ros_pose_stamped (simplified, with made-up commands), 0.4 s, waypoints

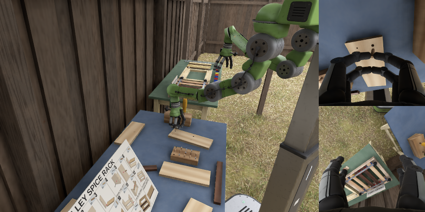R 600 -241 364, 6 1 -100, -3 100 1, 126, tips 18 -74 147, 18 74 147, -18 74 147, -18 -74 147. L 513 243 51, -20 -6 -98, 24 -97 0, 3, tips 18 10 131, 18 -9 131, -18 -6 129, -18 6 129. Base. Camera -386 1067 790, 72 -54 -43, -58 -81 3
right_pose: {position: {x: 0.6004, y: -0.2409, z: 0.3642}, orientation: {x: -0.014, y: 0.999, z: 0.003, w: 0.029}}
right_gripper: {position: 0.1261}
right_thumb: {thumb_x: 0.0184, thumb_y: -0.0738, thumb_z: 0.1467}
right_index: {index_x: 0.0184, index_y: 0.0737, index_z: 0.1467}
right_middle: {middle_x: -0.0184, middle_y: 0.0737, middle_z: 0.1467}
right_ring: {ring_x: -0.0184, ring_y: -0.0737, ring_z: 0.1467}
left_pose: {position: {x: 0.5126, y: 0.2431, z: 0.0507}, orientation: {x: 0.987, y: 0.122, z: -0.106, w: 0.015}}
left_gripper: {position: 0.0032}
left_thumb: {thumb_x: 0.0184, thumb_y: 0.0100, thumb_z: 0.1305}
left_index: {index_x: 0.0184, index_y: -0.0092, index_z: 0.1308}
left_middle: {middle_x: -0.0184, middle_y: -0.0064, middle_z: 0.1294}
left_ring: {ring_x: -0.0184, ring_y: 0.0060, ring_z: 0.1294}
base: {forward: 0.0000, left: 0.0000, turn_left: 0.000}

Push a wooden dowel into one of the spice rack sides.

right_pose: {position: {x: 0.6010, y: -0.2410, z: 0.3639}, orientation: {x: -0.014, y: 0.999, z: 0.000, w: 0.029}}
left_pose: {position: {x: 0.5154, y: 0.2453, z: 0.0399}, orientation: {x: 0.987, y: 0.121, z: -0.105, w: 0.015}}
left_gripper: {position: 0.0000}
left_thumb: {thumb_x: 0.0184, thumb_y: 0.0063, thumb_z: 0.1285}
left_index: {index_x: 0.0184, index_y: -0.0040, index_z: 0.1285}
left_middle: {middle_x: -0.0184, middle_y: -0.0023, middle_z: 0.1275}
left_ring: {ring_x: -0.0184, ring_y: 0.0022, ring_z: 0.1275}
base: {forward: -0.0002, left: 0.0003, turn_left: 0.000}
